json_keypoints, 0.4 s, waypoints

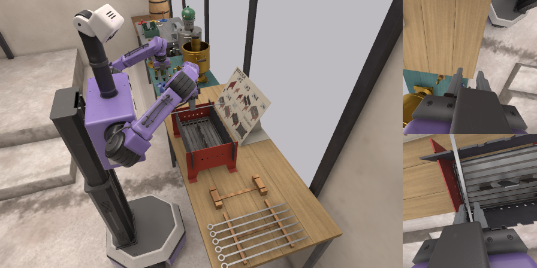R 414 155 215, 0 0 -100, -1 -100 0, 21. L 325 474 232, 0 0 -100, -100 1 0, 35. Base. Camera 163 -889 991, 20 71 -67, 95 -30 -3
{"right": {"points": [413.8, 155.3, 335.5, 414.5, 175.7, 215.5, 413.9, 134.8, 215.5]}, "left": {"points": [324.7, 474.3, 351.8, 297.4, 474.2, 231.8, 352.1, 473.3, 231.8]}, "base": [0.0, 0.0, 0.000]}

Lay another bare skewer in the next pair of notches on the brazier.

{"right": {"points": [431.1, 3.4, 356.7, 431.7, 23.7, 236.7, 431.2, -17.2, 236.7]}, "left": {"points": [324.4, 473.5, 352.3, 297.1, 473.5, 232.3, 351.8, 472.7, 232.3]}}
